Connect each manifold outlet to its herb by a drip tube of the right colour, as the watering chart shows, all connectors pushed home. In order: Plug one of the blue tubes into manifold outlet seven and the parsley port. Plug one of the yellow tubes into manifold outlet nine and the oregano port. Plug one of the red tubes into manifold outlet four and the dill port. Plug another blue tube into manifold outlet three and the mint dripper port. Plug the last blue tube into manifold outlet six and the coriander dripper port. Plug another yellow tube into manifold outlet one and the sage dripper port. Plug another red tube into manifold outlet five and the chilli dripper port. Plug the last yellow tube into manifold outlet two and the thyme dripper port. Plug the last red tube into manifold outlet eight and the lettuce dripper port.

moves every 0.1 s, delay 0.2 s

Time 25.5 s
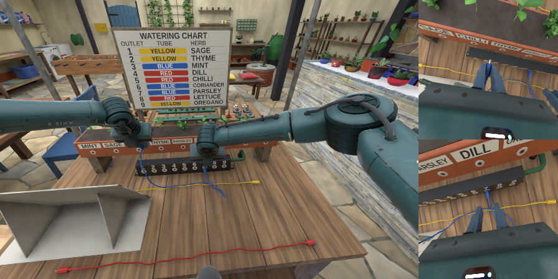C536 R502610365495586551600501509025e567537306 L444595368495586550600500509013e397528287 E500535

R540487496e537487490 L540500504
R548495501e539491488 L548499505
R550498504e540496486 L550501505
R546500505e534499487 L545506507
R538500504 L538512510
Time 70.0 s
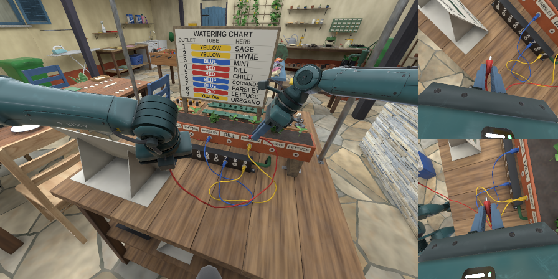C536 R541578359455587518538501592013e607521287 L477580330488587548597500523013e411521294 E500535

R494506523500537500500e477491511 L508500510
R495506523500537500500e476497513 L508500510500502499500
R495506520501534500500e475499513 L508501509500502500500
R496505517501529500500e477501512 L506500508500502500500
R497504512500521500500e483504510 L504500505
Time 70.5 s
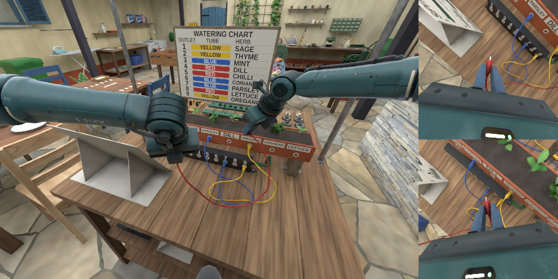C536 R538581372476588542587500549013e597515292 L481580335490587549598500519013e414522296 E500535

R499502508500514500500e488504507 L503500504500501500500
R499501503500507500500
R500500501
hold
hold
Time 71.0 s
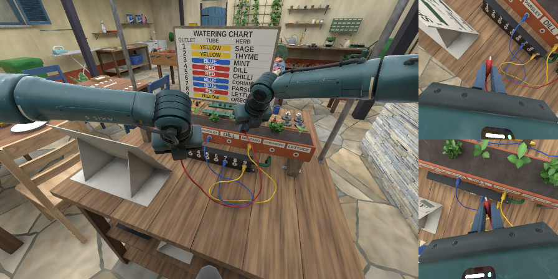C536 R536583377492587548599500517013e589516296 L484580338491587549599500517013e416522297 E500535

hold
hold
B500502498
B501505495
B502509491
B502513487
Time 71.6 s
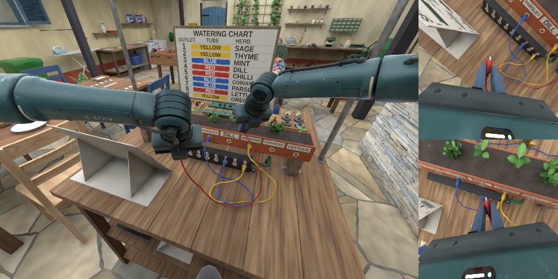C536 R536583377492587548599500517013e588516296 L484580338491587549599500517013e416522297 E500535

L500500500 B503518483
B504522480
B504525476
B505528473
B505531470
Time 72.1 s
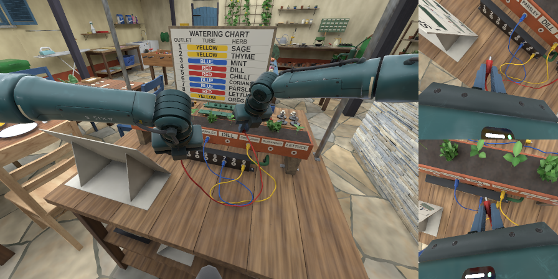C536 R536583377492587548599500517013e588516297 L484580338491587549599500517013e416522297 E500535

B506534468
B507536465
B507537464
B507538463
B507539462
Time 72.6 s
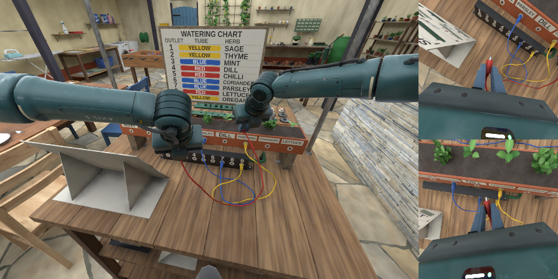C536 R536583377492587548599500517013e589516297 L484580338491587549599500517013e416522297 E500535

B508540461
B508540462
B507539462
B507538463
B507536465
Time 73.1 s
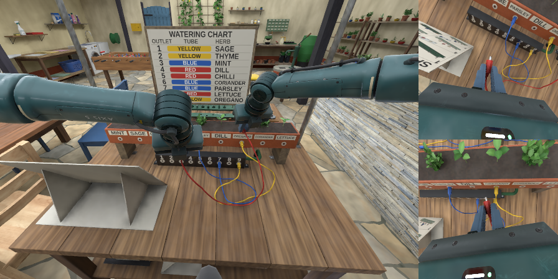C536 R536583377492587548599500517013e589516296 L484580338491587549599500517013e416522297 E500535

B506534467
B506532469
B505529472
B505526475
B504523478
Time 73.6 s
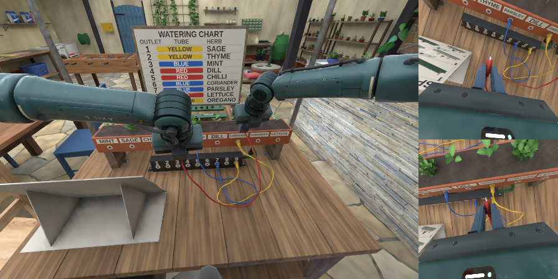C536 R536583377492587548599500517013e589516296 L484580338491587549599500517013e416522297 E500535

B503519481
B502515485
B502511489
B501507494
hold
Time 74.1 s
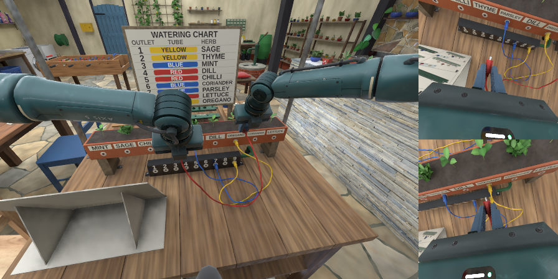C536 R536583377492587548599500517013e589516296 L484580338491587549599500517013e416522297 E500535

hold
hold
hold
hold
R500507502 L500503502
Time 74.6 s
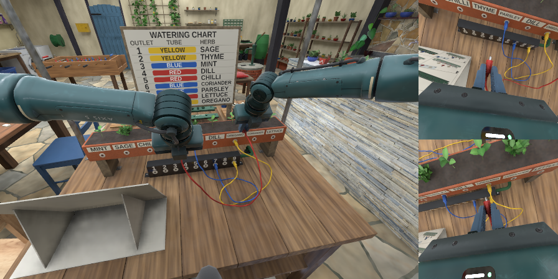C536 R536583377492587548599500517013e588516296 L484580338491587549599500517013e416522297 E500535

R500514504 L501506505
R500522507 L501514510
R499524508 L500521514
R499522507 L499529518
R500516505 L498534521
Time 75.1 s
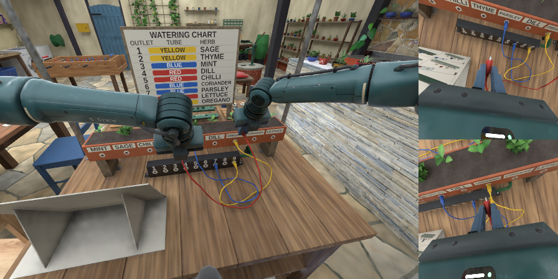C536 R536588379492587548599500517013e588519298 L484583340491587549599500517013e416524298 E500535

R500509503 L497538522
R500503501 L496540522
L496541523
L496541523
L496541523
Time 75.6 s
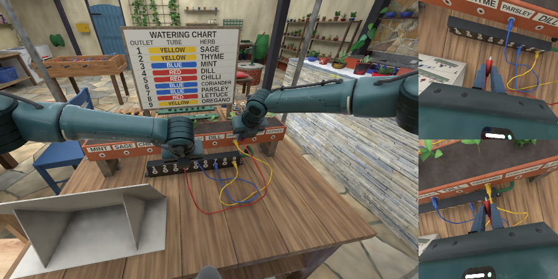C536 R536595381492587548599500517013e586524300 L483601351491587549598500517013e419534301 E500535

L496541522
L496541523
L496541522
L496536520
L497530517
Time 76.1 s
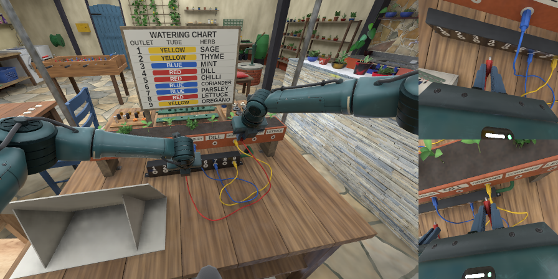C536 R536595381492587548599500517013e586524300 L481622363491587549598500517013e424547304 E500535

R500500500 L498522513
L499515508
L499507504
hold
hold
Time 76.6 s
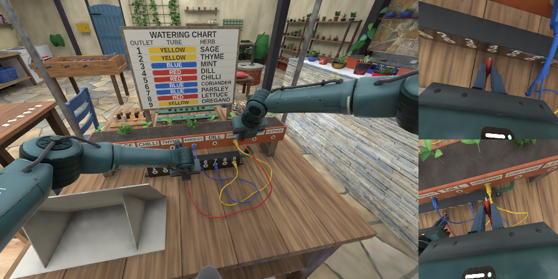C536 R536595381492587548599500517013e586524300 L479637371491587549598500518013e430556304 E500535

hold
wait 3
L500499504500500499500
L500498509499500499500
L500499510
L499500508
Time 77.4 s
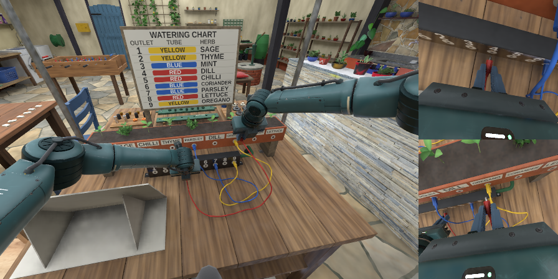C536 R536595381492587548599500517013e586524300 L479637373492587549598499517013e430557304 E500535

L499500508
L498500511
L498500515
L497500518
L496500520
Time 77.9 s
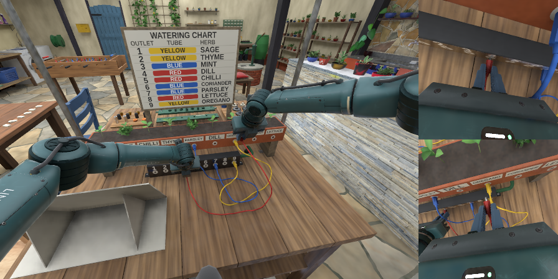C536 R536595381492587548599500517013e586524301 L479637376492588547598500518013e433558305 E500535

L496499523
hold
hold
L496498520
L497498518
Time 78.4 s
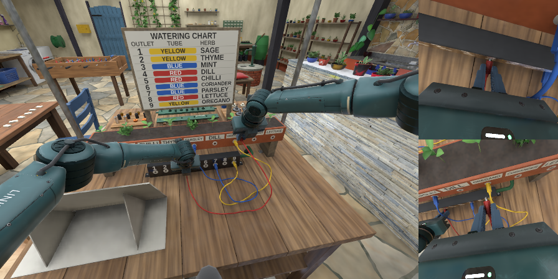C535 R536594382492587549599500517013e586524301 L479638378492590544598500518013e435559306 E500535

L497498514
L498498510
L499498508
L499498506
hold
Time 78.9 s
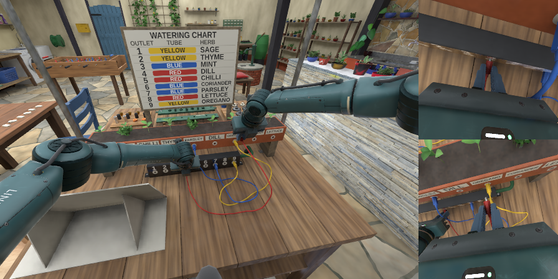C536 R536595381492587548599500517013e586524300 L479638377492589545598500518013e434558305 E500535

hold
L499498507
L499498508
L498498511
L498498515
L496498521
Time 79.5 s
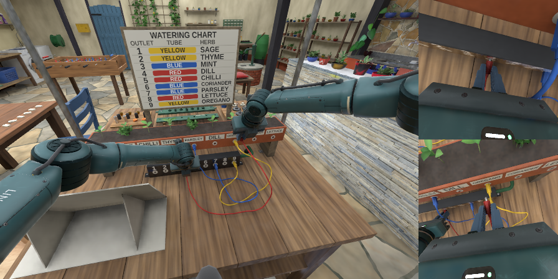C536 R536595381492587548599500517013e586524300 L479638377492588546598500518013e433558305 E500535

L495498526
L495498526
hold
L496498521
L496498519
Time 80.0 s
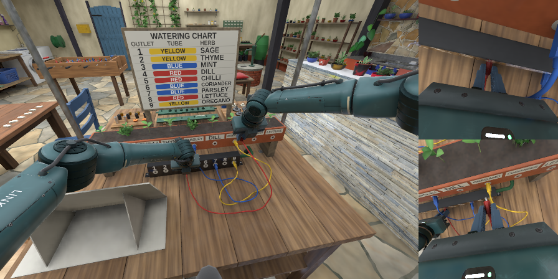C535 R536594382492587549599500517013e586524301 L479638379492590543598500518013e436559306 E500535

L497498513
L499498506
L500498503
L500498502
L500498502
hold
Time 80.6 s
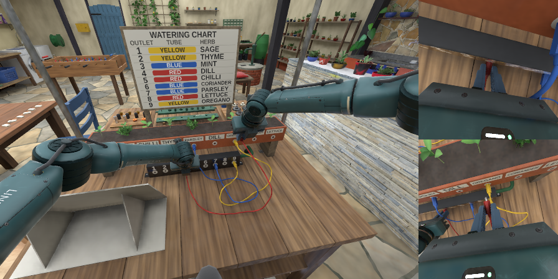C536 R536595381492587548599500517013e586524300 L478637377492588547598500518013e434558305 E500535

hold
L500498501501500500512
hold
hold
L500501500
L500498499
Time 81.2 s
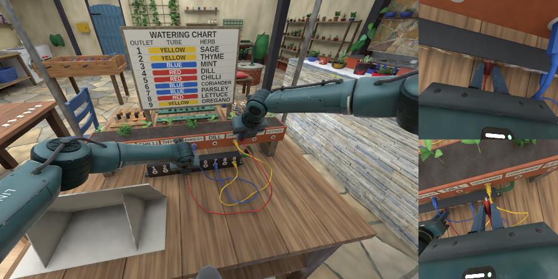C536 R536595381492587548599500517013e586524300 L478637378492587548598499518025e433558305 E500535

L501493496
L501483491
L503474486
L503465481
L504459477
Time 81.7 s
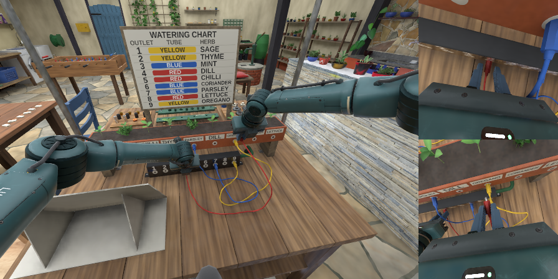C536 R536595381492587548599500517013e586524300 L479634376492587548598499518025e431556305 E500535

Re500500500 L504455475e484468496
L504453475
R500500500500499501500 L504454475
L504454475
L504453474
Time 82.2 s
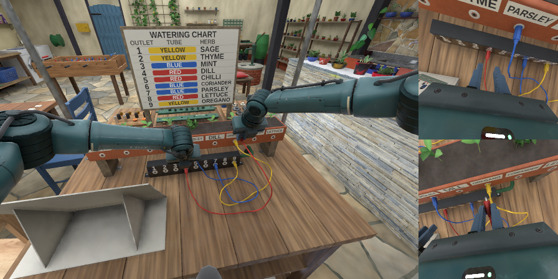C536 R536595381492587548599500517013e586524300 L481612364492587549598499518025e423541303 E500535

L504453474
R496500499 L500457476
R489500498e491496502 L493464478
R478500496 L482473481
R468499495 L470482485
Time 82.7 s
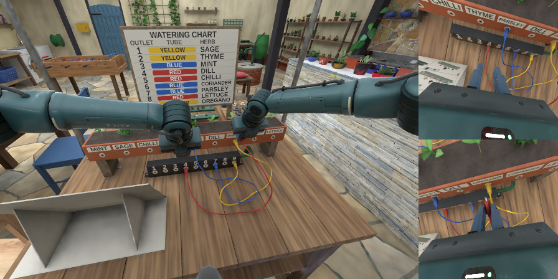C536 R535595381491587548598501518013e586524300 L482589351492587549598499517025e417528299 E500535

R463503495 L463490489
R462508498 L463496492
R468516503e471511508 L470500494
R477524510e472517508 L480501496
R487529514 L489500498500499500500
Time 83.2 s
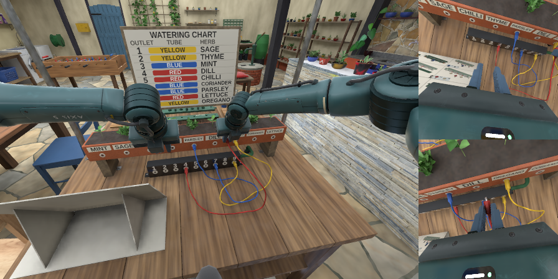C536 R520597379491587548598500518013e575524303 L467580343492587548598499517025e402524290 E500535

R493530515
R497525513
R499517509
R499509506
hold
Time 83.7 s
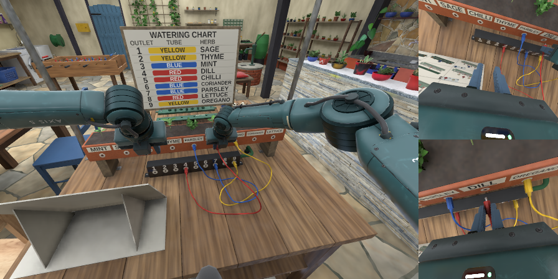C536 R513610385491587548598501518013e564536306 L462580342492587548598499518025e397525286 E500535

hold
hold
hold
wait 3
R500500503
R499500507501501500500
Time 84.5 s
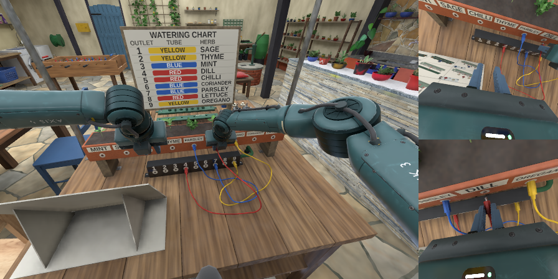C536 R512613387491587548598501518013e563539307 L462580342492587548598499518025e398525287 E500535

R498500508
R498500507
R499500508
R498500510
R498500513
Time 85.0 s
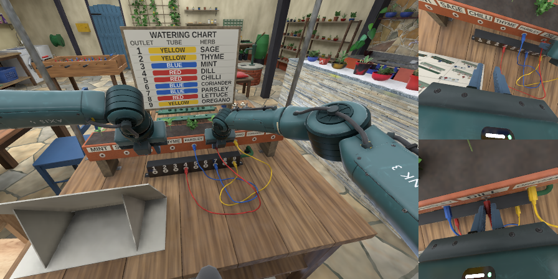C536 R512612390491587549599500517013e560541307 L462580342492587548598499518025e398525287 E500535

R497500516501500500500
R497500520
R497500521
R498500520
R498500519
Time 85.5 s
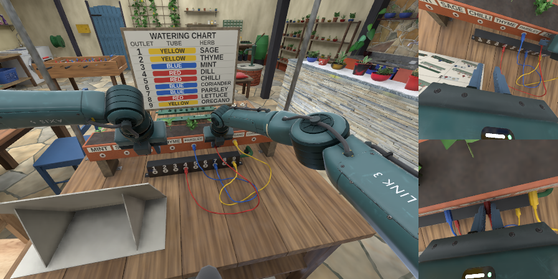C535 R511613394493589545599500517013e554546308 L462580342492587549598499518025e397525288 E500535

R498500517
R498500515 L499503505
R499499511
R499500506
R500500503
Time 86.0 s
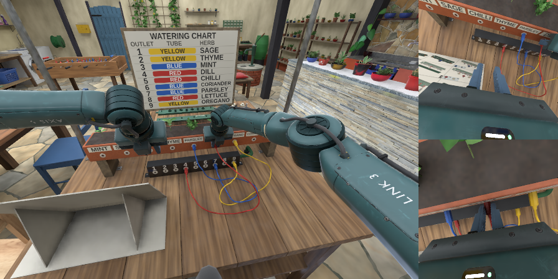C535 R511613394493589544599500517013e553547308 L462580342492587549598499518025e397525288 E500535

R500500501
Re503494500 Le500500500
hold
hold
hold
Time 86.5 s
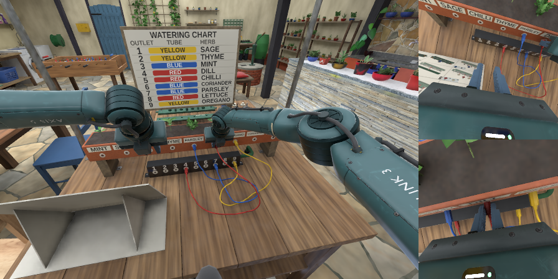C536 R512613392492587548599500517013e557543307 L462580342492587548598499518025e398525287 E500535

R500499500501500500512
hold
R500500500
hold
R500498499
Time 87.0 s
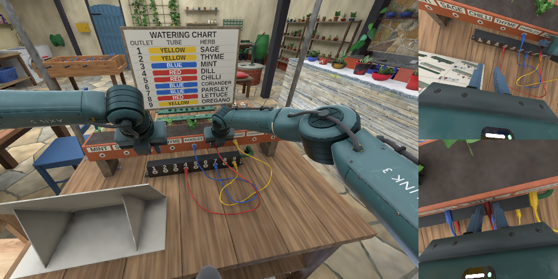C536 R512612392492587549599500517025e557543307 L462580342492587548598499518025e398525287 E500535

R501493496
R502484491
R503475486
R507467481 L499499500500501500500
R513464476500501500500e527460492 L497497499
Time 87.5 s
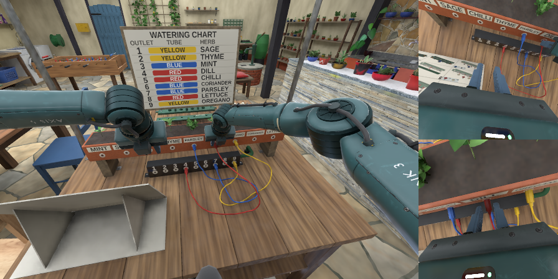C536 R512608390492587549599500517025e560539307 L462580342492587548598499518025e398525287 E500535

R521464471500502500500 L494493498500502500500
R528467468499503500500 L490490498500503500500
R535470467499503500500 L488488498500503500500
R540472466500504500500 L487486497500503500500
R543474464500504500500e550482473 L486485497501504500500
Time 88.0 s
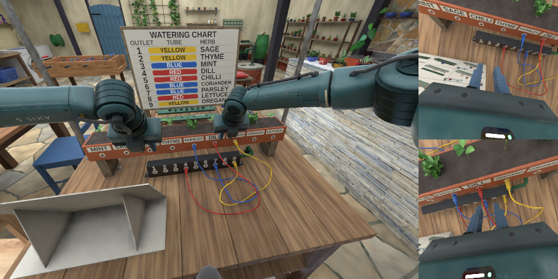C536 R522590376493587549599500514025e576520302 L459577342494587549599499514025e395525284 E500535

R544474464500504500500 L485485497501504500500
R544474465499504500500 L485485497500504501500
R543473465499504500500 L485485497500504501500e489496485
R543474464500504499500 L485486497500504500500
R543474464500504499500e543504460 L485485497500504500500
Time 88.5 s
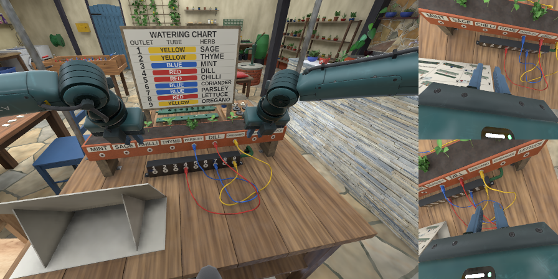C536 R543576357496586550600501507025e600510287 L451569340497587550600500507025e388524277 E500535

R541476467499504500500e540512462 L486486497500504500500
R537479471499504500500 L488487498500504501500
R529483477 L490491499
R520488484500502499500 L493494499500502500500
R512494491 L496496500
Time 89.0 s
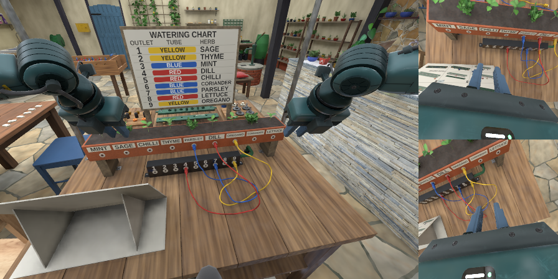C536 R563563340499586551600501501025e621511267 L444562338500587550600500500025e383524269 E500535

R505498497
hold
hold
hold
B500500503
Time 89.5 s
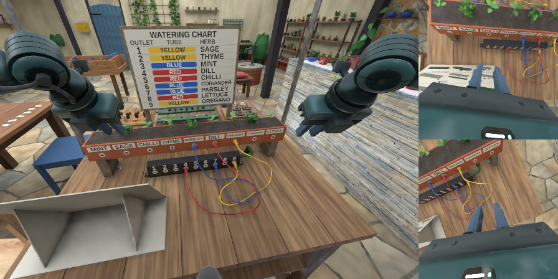C536 R568561337500586551600500500025e625513261 L443561338501587550600500499025e382524268 E500535

B499500511
R500500500 B499500523
B499500536
B498500548
B497499558
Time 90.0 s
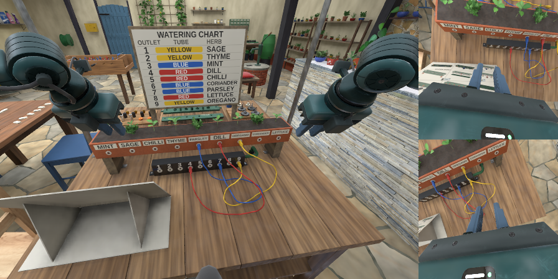C536 R568561337500586551600500500025e625513260 L443561338501587550600500499025e383524270 E500535

L499500499 B497499566
B497500573
B497500578
B497500580
B497499580
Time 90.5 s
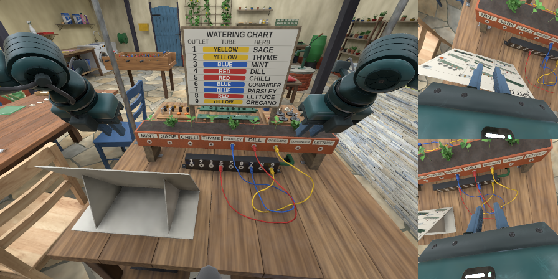C536 R568561337500586551600500499025e626513258 L443561338501587550600500499025e383524271 E500535

B497499578
B497499575
B497500569
B497500561
B498500552
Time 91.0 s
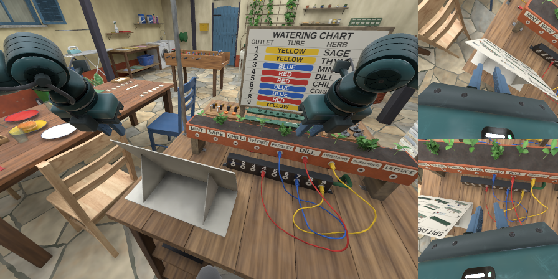C536 R568561337500586551600500499025e626513258 L443561338501587550600500499025e383524271 E500535

B499500541
B499500529
B499500516
hold
hold
